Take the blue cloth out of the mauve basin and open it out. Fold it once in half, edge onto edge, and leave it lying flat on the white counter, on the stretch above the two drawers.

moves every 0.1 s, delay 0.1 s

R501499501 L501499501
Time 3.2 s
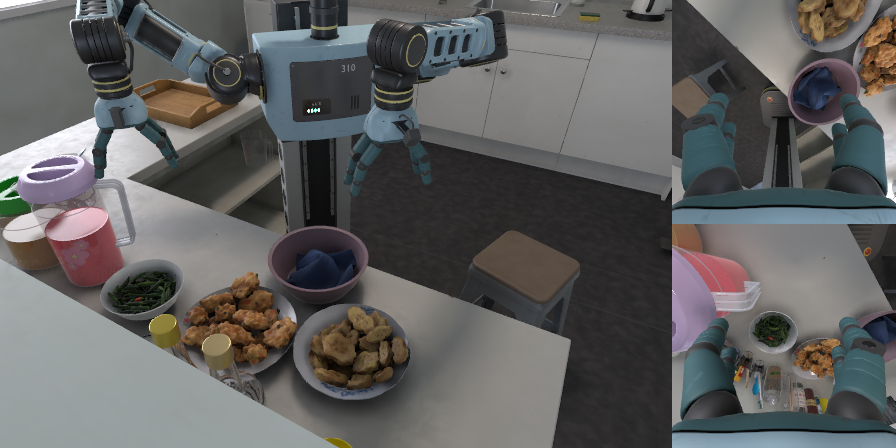C537 R405603439500600500596500527112t519434631i519566631m481566631r481434631e381548512 L522601420500600500404500473112t519566631i519434631m481434631r481566631e570559479

R501497501 L501498502
R501493501e500494499 L500493502e499494500
R500486502e500486499 L500486502e499487500
R500479502e500479499 L501478501e499479499
R501472502e500475499 L501473501e499475499
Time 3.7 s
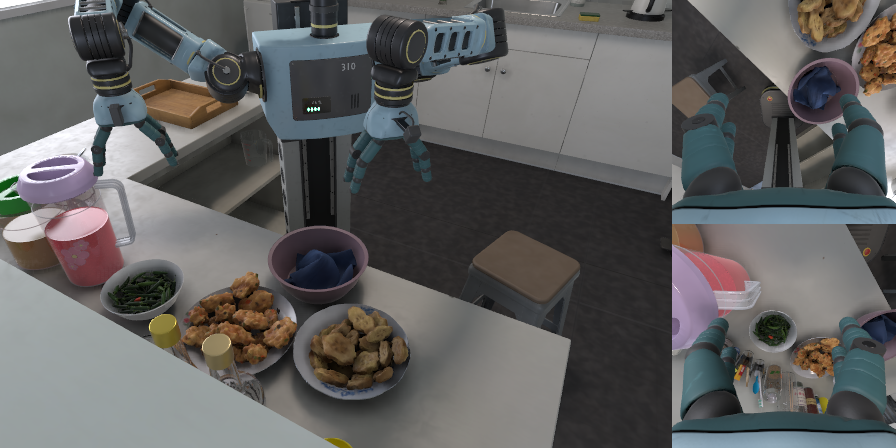C537 R405601439500600500596500527112t519434631i519566631m481566631r481434631e381546512 L522599420500600500404500473112t519566631i519434631m481434631r481566631e570557479

R501468501e500473499 L501469502e498473500
R501469501e500474499 L501470502e498473500
R501472501e500475499 L501472502e498474500
R501474502e500475499 L501474501e498476499
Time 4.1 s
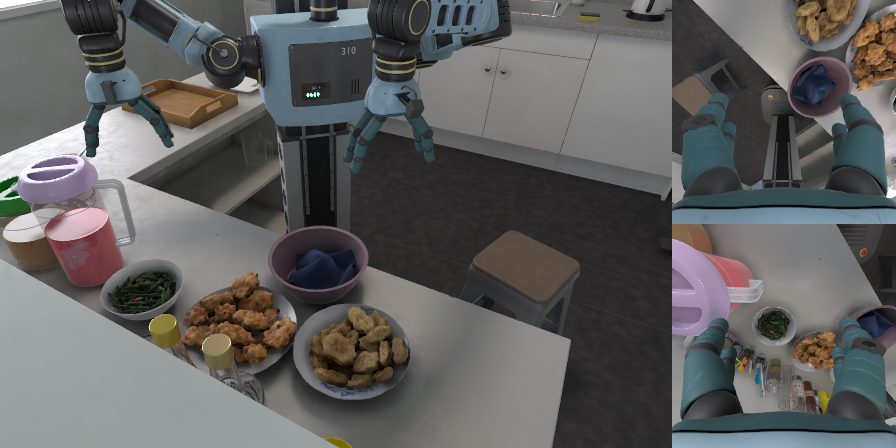C537 R405591439500600500596500527112t519434631i519566631m481566631r481434631e381537512 L522589420500600500404500473112t519566631i519434631m481434631r481566631e569548479

R501474502e500475499 L501474501e499476499
R501474502e500475499 L501474501e499475499
R501474501e500475499 L501474502e499475500
R501476501e500476499 L501476502e499476500
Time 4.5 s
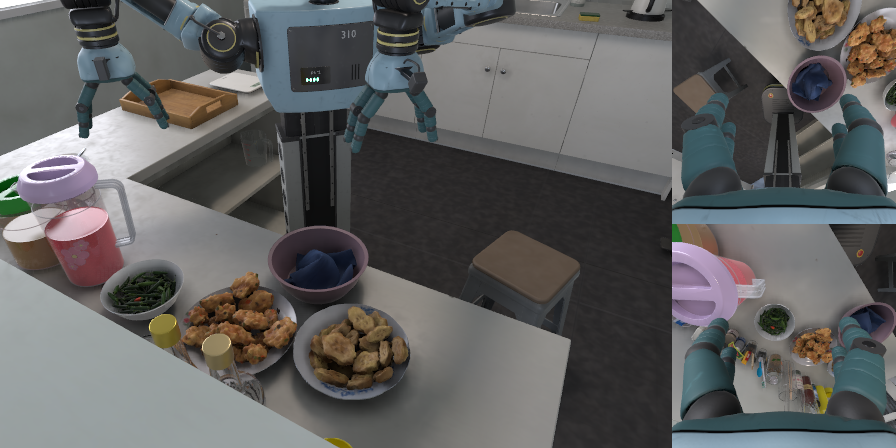C537 R405582439500600500596500527112t519434631i519566631m481566631r481434631e381528512 L522580420500600500404500473112t519566631i519434631m481434631r481566631e569539479

R500477501e500477499 L500477502e499477499
R500476502e499476499 L501477501e499477499
R501474502e499475499 L501475501e499476499
R501474502e500474499 L501474502e500475499
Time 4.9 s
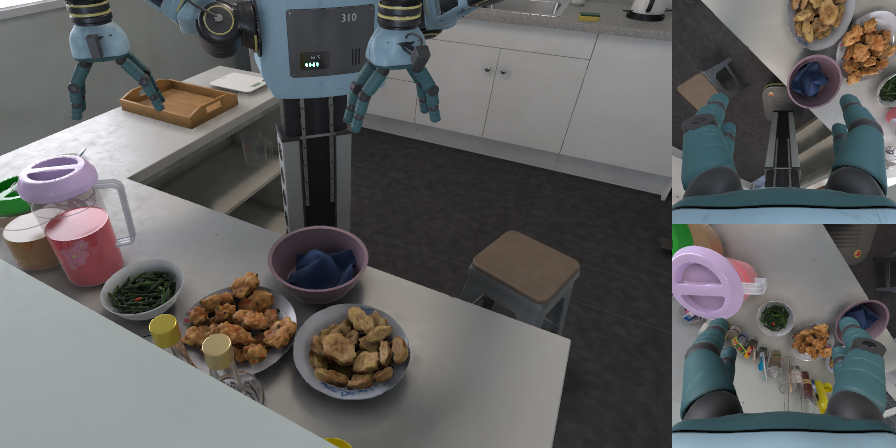C537 R405573439500600500596500527112t519434631i519566631m481566631r481434631e381520512 L522571420500600500404500473112t519566631i519434631m481434631r481566631e569530479

R501475502e500474499 L501475502e500475499
R501479502e499475498 L501480502e501476499
R501486501e499482498 L501486502e500483499
hold
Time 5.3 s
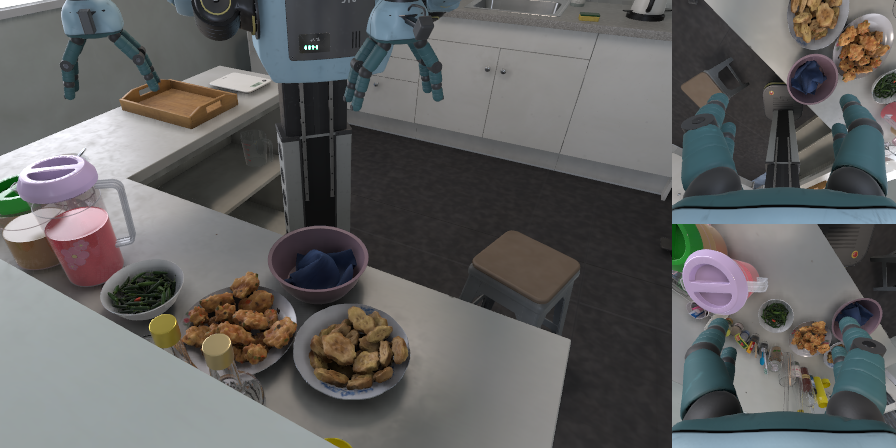C537 R405565439500600500596500527112t519434631i519566631m481566631r481434631e381511512 L522563420500600500404500473112t519566631i519434631m481434631r481566631e570521479

hold
hold
hold
hold
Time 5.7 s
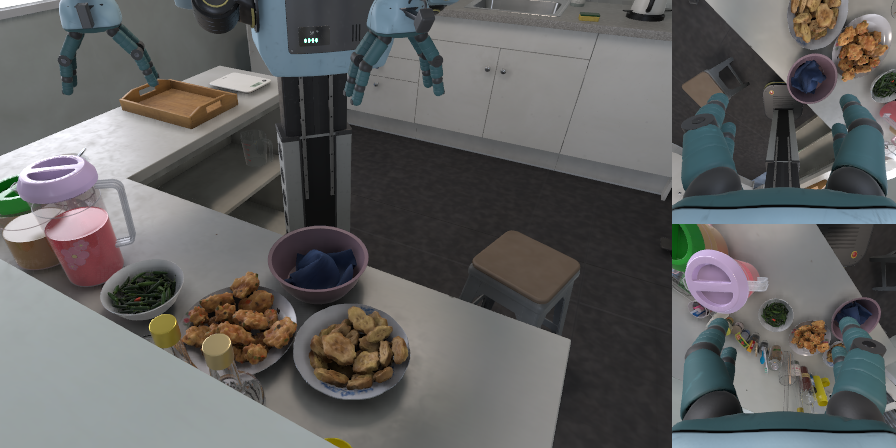C537 R405564439500600500596500527112t519434631i519566631m481566631r481434631e381508512 L522561420500600500404500473112t519566631i519434631m481434631r481566631e570519479

Re497504498
Re489516495
R500499502e483527491
Re480534488 L500500501
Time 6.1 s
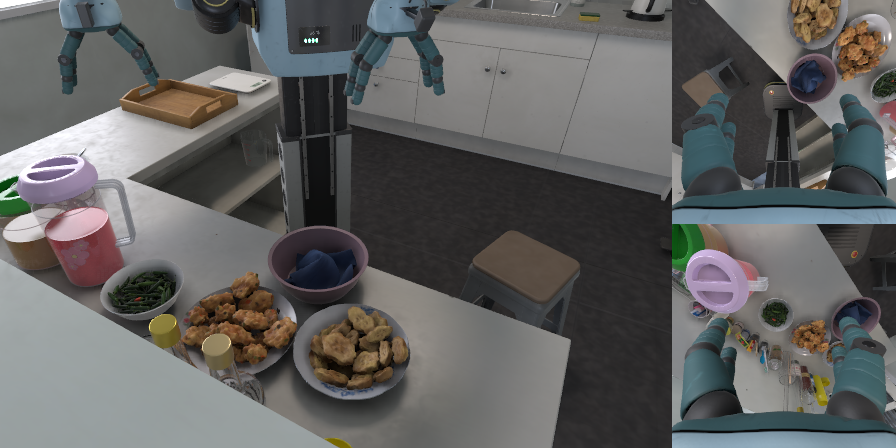C537 R405563439500600500596500527112t519434631i519566631m481566631r481434631e380510512 L522561421500600500404500473112t519566631i519434631m481434631r481566631e570519479

R508505501500493500500t500512500i500488500m500488500r500512500e483533484
R524516499500480500500
R537526498500469501500t500511500i500489500m500489500r500511500
R544531497500463501500t500510499i500490499m500490499r500510499
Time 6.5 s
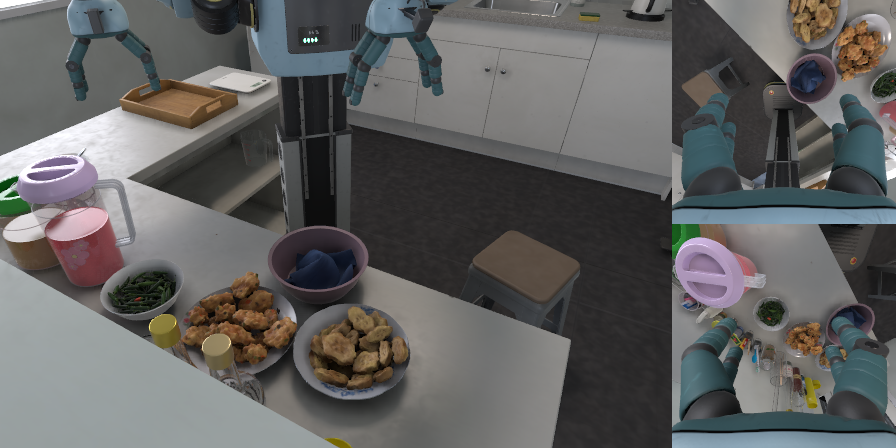C537 R409567439500600500592500540096t519445632i519556632m481556632r481444632e374521507 L521561420500600500404500473112t519566631i519434631m481434631r481566631e570519479

R545532497500462500500t500511500i500490500m500490500r500510500
R544532498500462499500t500511500i500489500m500489500r500511500
R543532498500461499500t500512500i500489500m500489500r500511500
R543532498499461499500t500512500i500489500m500489500r500511500
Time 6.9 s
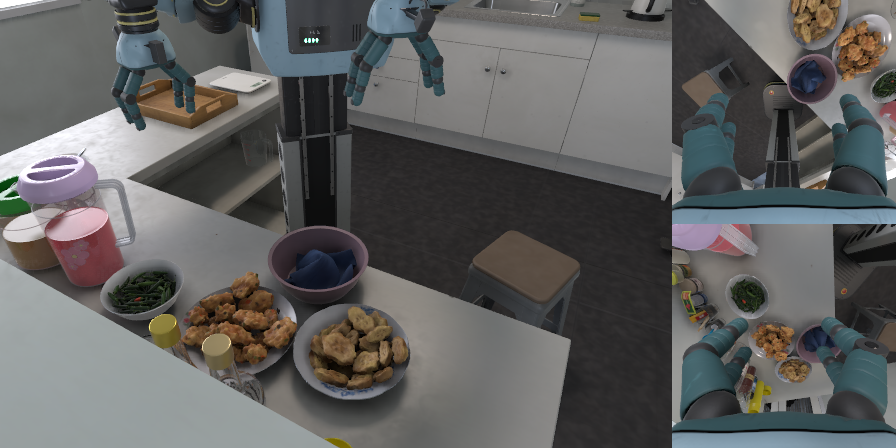C537 R425578437499600501564500577073t519456631i519545631m481545631r481455631e372530494 L522561420500600500404500473112t519566631i519434631m481434631r481566631e570519479

R544532497499462499500t500511500i500489500m500489500r500511500e516580448
R544532497499463499500t500505500i500490500m500490500r500510500e523571455
R545532497500462500500t500503500i500495500m500495500r500505500e526550461
R546532498500461500500i500499500m500499500r500501500e526530466
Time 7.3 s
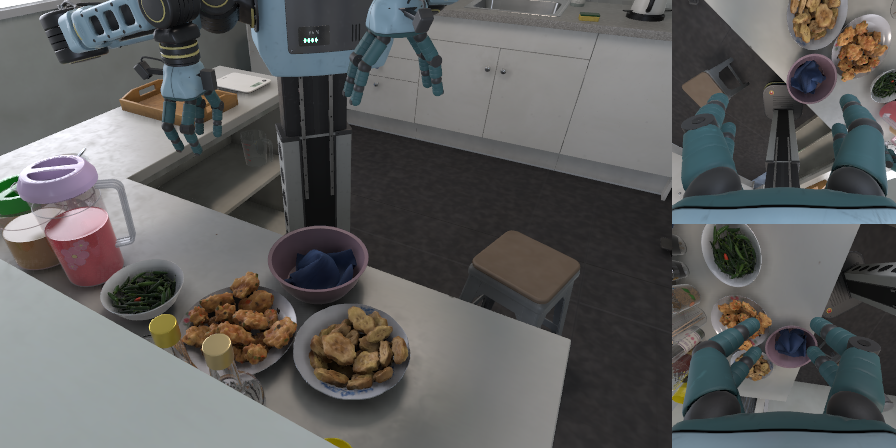C537 R440590436500600500522500597050t519467631i519534632m481534632r481466631e377555476 L521561420500600500404500473112t519566631i519434631m481434631r481566631e570519479

R545532498499461500500t500507499i500492499m500492499r500508499e528521469
R544532498499461500500t500501500i500499500m500499500r500501500e528523473
R544532497499462499500i500499500m500499500r500501500e530519474
R543533497500462499500e531518476
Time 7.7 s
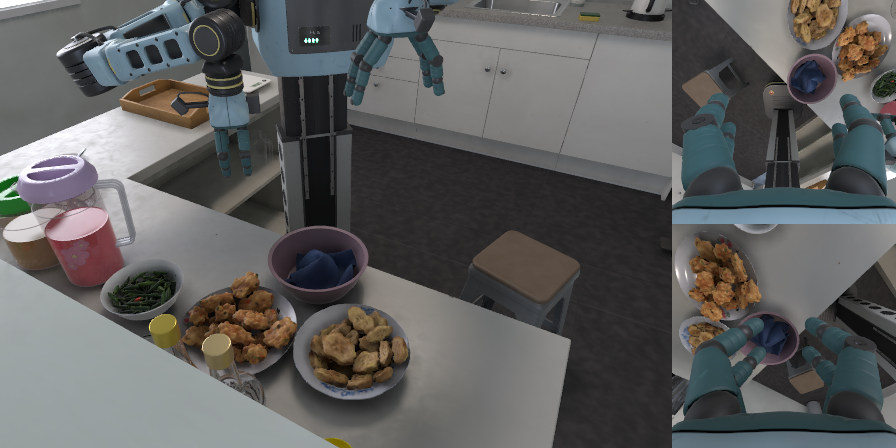C537 R455602434499600500474500597043t519471631i519530631m481530631r481470631e387565465 L522561420500600500404500473112t519566631i519434631m481434631r481566631e570519479

R543533497500462499500i500501500m500501500r500499500
R543533498500462500500
R542532498499464499500
R539533497499467499500
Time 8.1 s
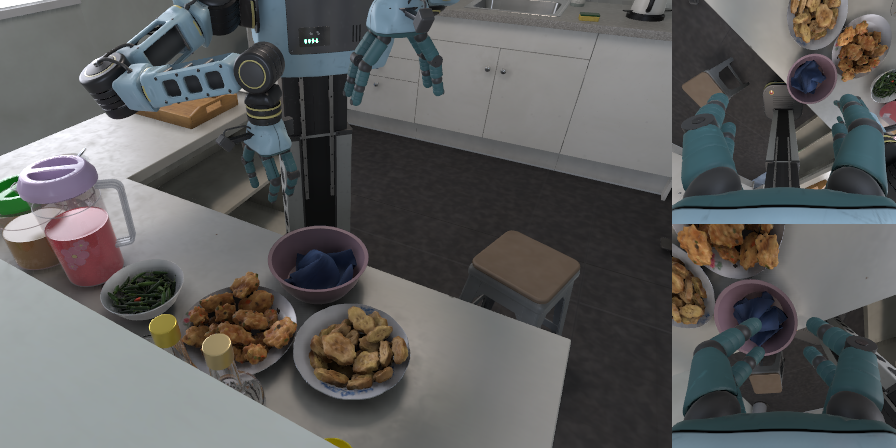C537 R471614433499600500433499575046t519469631i519531631m481531631r481469631e398572456 L522561420500600500404500473112t519566631i519434631m481434631r481566631e570519479

R532534497499474499500 L501499502
R525535496500482499500
R518535496500490499500
R513536495
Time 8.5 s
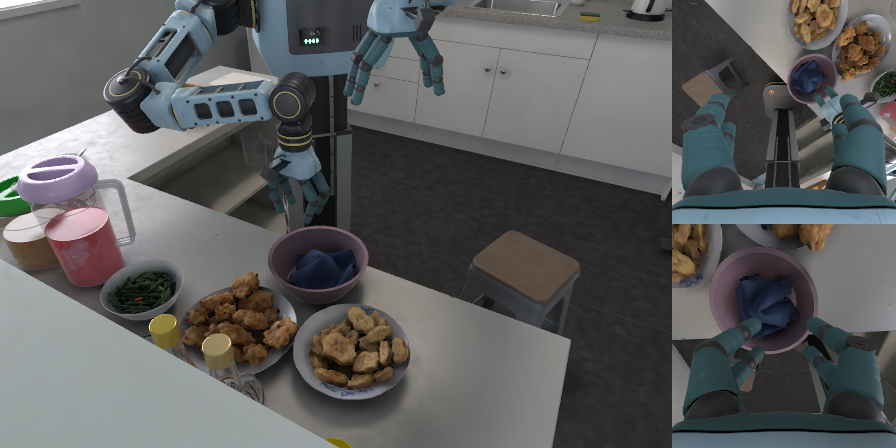C537 R482626431499600500414499551046t519469631i519531631m481531631r481469631e409578453 L522561420500600500404500473112t519566631i519434631m481434631r481566631e570519479

R510537495
R509537495
R506530497
R503518498499501500500
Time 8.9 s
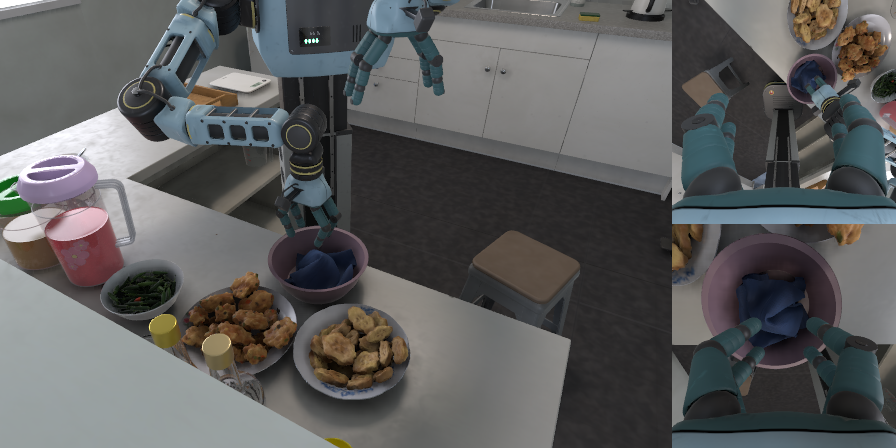C537 R486639429500600500412499548046t519469631i519531631m481531631r481469631e413582453 L522561420500600500404500473112t519566631i519434631m481434631r481566631e570519479

hold
hold
hold
hold
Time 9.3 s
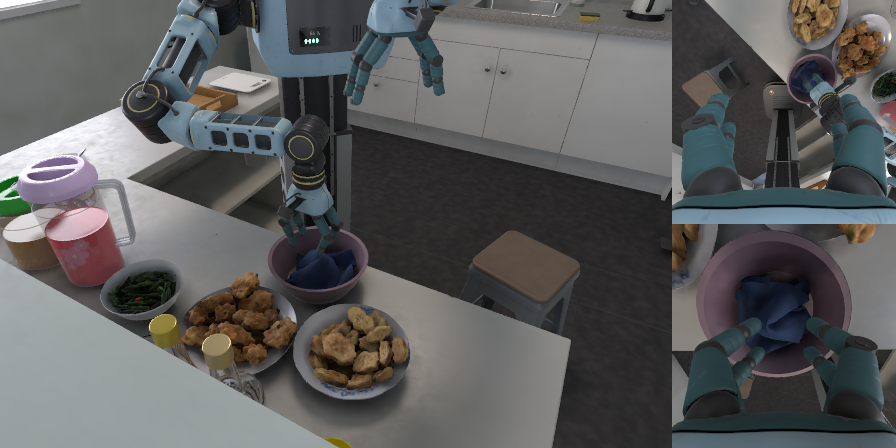C537 R486642429499600500413500549046t519469631i519531631m481531631r481469631e414584453 L522561420500600500404500473112t519566631i519434631m481434631r481566631e570519479

hold
R500499502
hold
hold
R501499502
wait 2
R500499501
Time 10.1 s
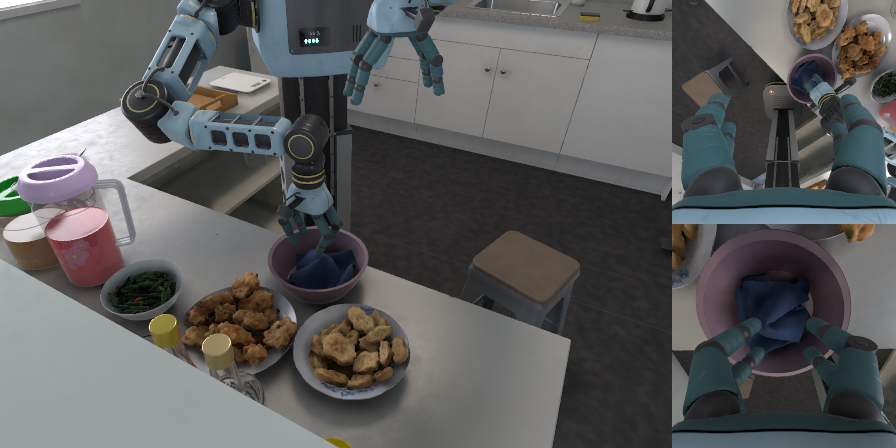C537 R487642429500600500413500549046t519469631i519531631m481531631r481469631e414584454 L522561420500600500404500473112t519566631i519434631m481434631r481566631e570519479

R500504501
R500511501
R500518501
R500521501
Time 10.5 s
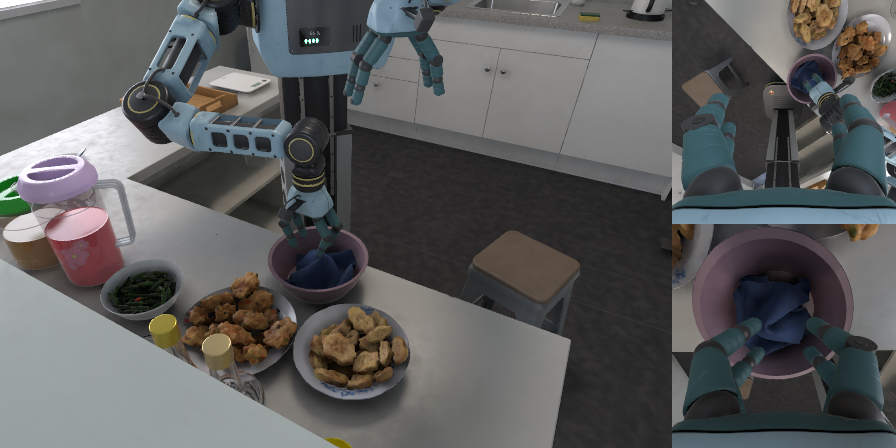C537 R487644429500600500413500549046t519469631i519531631m481531631r481469631e414584454 L522561420500600500404500473112t519566631i519434631m481434631r481566631e570519479

R500522501
R500522501
R500522501
R500522501
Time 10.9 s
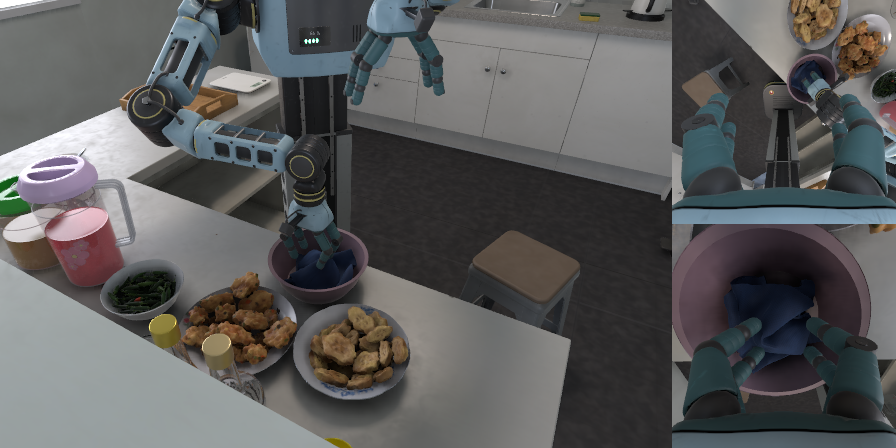C537 R486652429499600500413500549046t519469631i519531631m481531631r481469631e415586455 L522561420500600500404500473112t519566631i519434631m481434631r481566631e570519479

R501518501
hold
R500503501
hold
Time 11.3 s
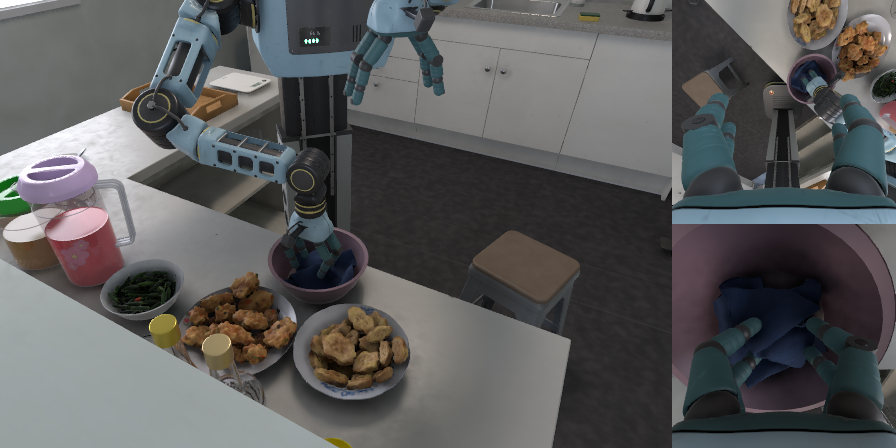C537 R487658429499600500413500549046t519469631i519531631m481531631r481469631e417588456 L522561420500600500404500473112t519566631i519434631m481434631r481566631e570519479

hold
hold
Rt500505500i500495500m500495500r500505500
hold
Rt500505500i500495500m500495500r500505500
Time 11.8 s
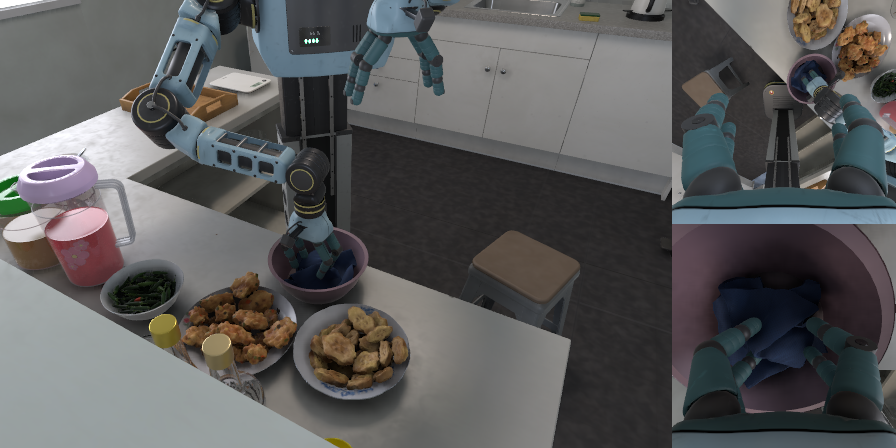C537 R486658429500600500413500549045t519470631i519531631m481531631r481469631e416588456 L522561420500600500404500473112t519566631i519434631m481434631r481566631e570519479

Rt500506500i500494500m500494500r500506500
Rt500506500i500494500m500494500r500506500
Rt500506500i500494500m500494500r500506500
Rt500506500i500494500m500494500r500506500
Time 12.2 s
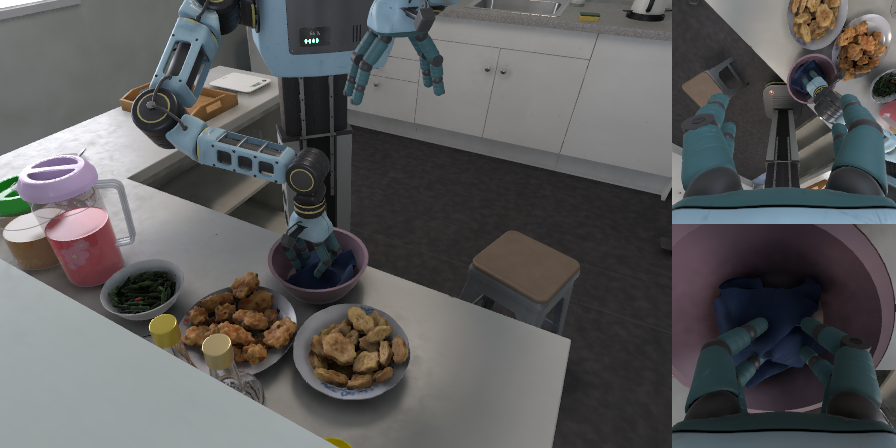C537 R486658429500600500413500549031t519477631i519524631m481524631r481476631e416588456 L522561420500600500404500473112t519566631i519434631m481434631r481566631e570519479

Rt500506500i500494500m500494500r500506500
Rt500506500i500494500m500494500r500506500
Rt500506500i500494500m500494500r500506500
Rt500506500i500494500m500494500r500506500
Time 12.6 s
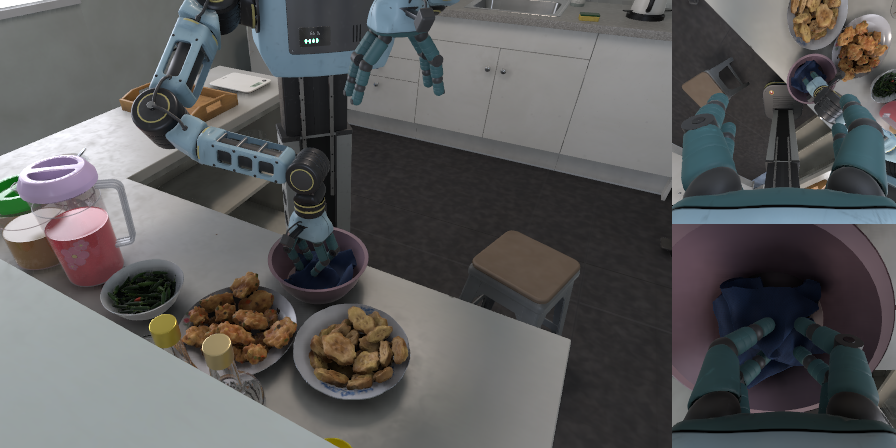C537 R486658429500600500413500549018t519484631i519518631m481518631r481482631e416588456 L522561420500600500404500473112t519566631i519434631m481434631r481566631e570519479

Ri500494500m500494500r500506500
Rt500505498i500493497m500493497r500508497
Rt500515493i500478489m500478489r500522489
Rt500521488i500469481m500469481r500531481
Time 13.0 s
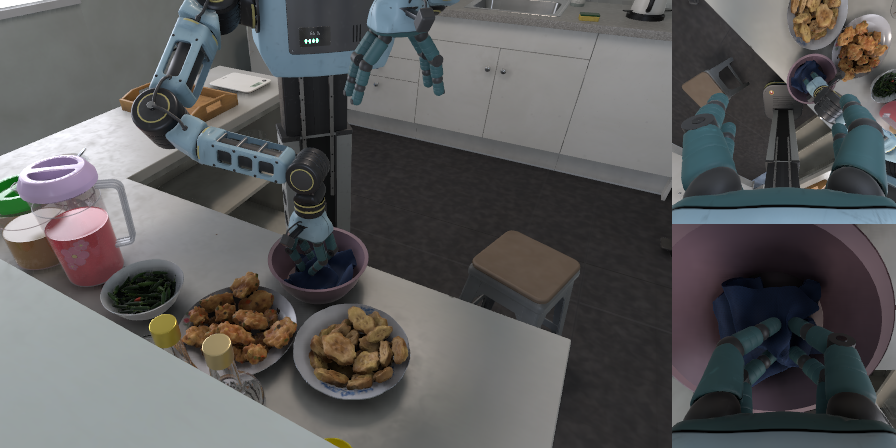C537 R486658429500600500413500549005t519490631i519511631m481511631r481489631e416588456 L522561420500600500404500473112t519566631i519434631m481434631r481566631e570519479

Rt500516491i500476486m500476486r500524486
Rt500515493i500477488m500478488r500522488
Rt500514493i500479489m500479489r500521489
Rm500480489r500520489
Rt500513494i500481490m500481490r500519490
R500492502t500512494i500482491m500482491r500517491
R500480502t500511495i500483492m500483492r500517492
R499468502i500484492m500484492r500516492
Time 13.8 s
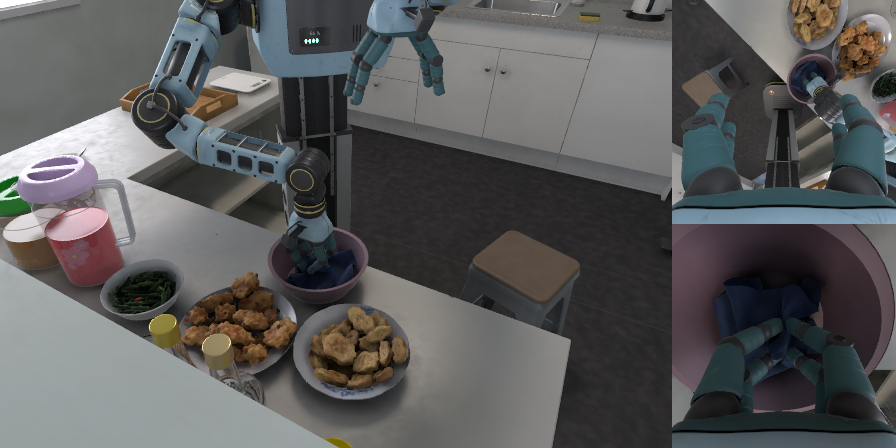C537 R486657429500600500413500549000t519492630i519508630m481508630r481492630e416588456 L522561420500600500404500473112t519566631i519434631m481434631r481566631e570519479

R498462502
R497459503t500510496i500485493m500485493r500515493
R497457503501500500500m500486493r500514493
R496454504i500486493
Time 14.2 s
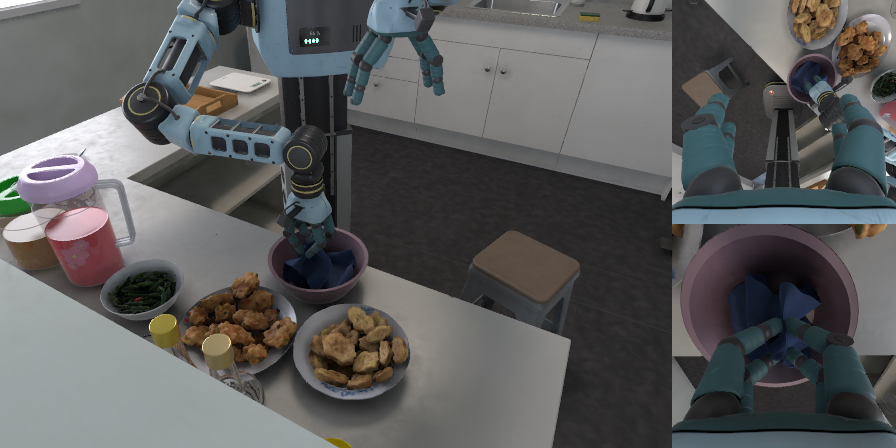C537 R486645429500600499413500549000t519492630i519508630m481508630r481492630e413585454 L522561420500600500404500473112t519566631i519434631m481434631r481566631e570519479

R495450504502500499500t500509496i500487494m500487494r500513494
R494447505503500499500t500508497i500488495m500488495r500512495
R493445506503500499500t500507497i500489495m500489495r500511495
R492444506503500499500m500490496r500510496
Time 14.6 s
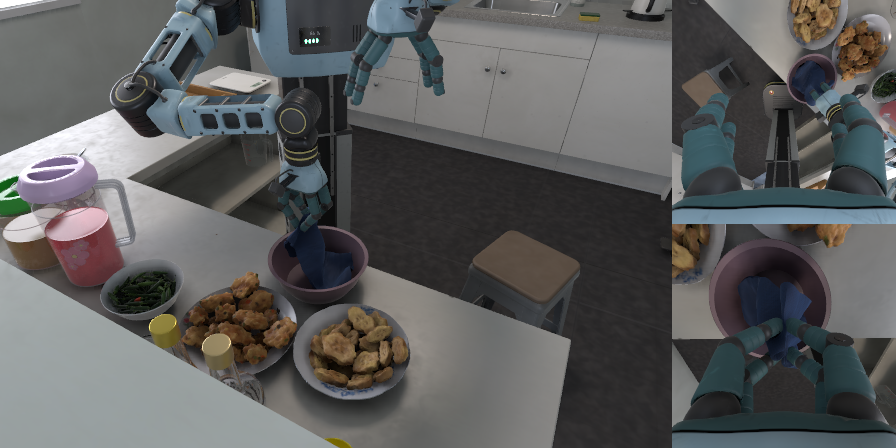C537 R484628430501600501413501549000t519492630i519508630m481508630r481492630e410579452 L522561420500600500404500473112t519566631i519434631m481434631r481566631e570519479

R490445507503500499500t500506497i500491496m500491496r500509496e491472492
R486451510503500499500t500505498i500492497m500492497r500508497e484465494
R479459514i500493497m500493497r500507497e478467500
R471471520502500500500t500504498m500494497r500506497e471475509
